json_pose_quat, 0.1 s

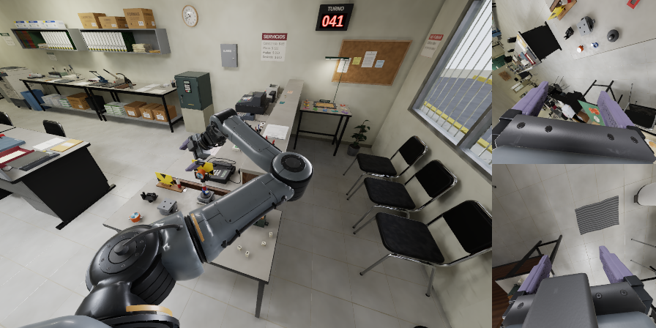R 461 46 1188, 0 2 -100, -59 -81 -1, 94. L 69 744 1434, -68 30 -67, 16 -83 -53, 94. Base. Head 77 37. Camera 179 85 1874, 18 78 -61, 97 -22 0
{"right": {"position": [0.461, 0.046, 1.188], "rotation": [0.007, -0.951, 0.310, 0.004], "gripper": 0.094}, "left": {"position": [0.069, 0.744, 1.434], "rotation": [0.231, -0.897, -0.177, 0.333], "gripper": 0.094}, "base": [0.000, 0.000, 0.000], "head": [1.346, 0.651]}

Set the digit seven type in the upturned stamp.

{"left": {"position": [0.094, 0.733, 1.411], "rotation": [0.159, -0.944, -0.147, 0.251]}}
